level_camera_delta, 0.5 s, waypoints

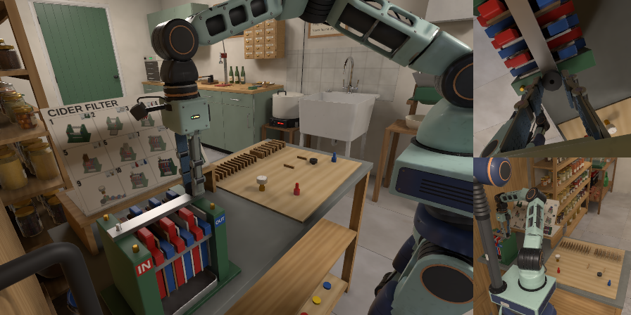R -107 255 495, 0 100 1, -60 0 80, 34. Base. Camera 486, -2 38 93, 100 4 0

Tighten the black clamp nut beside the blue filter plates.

R499501499501625500466
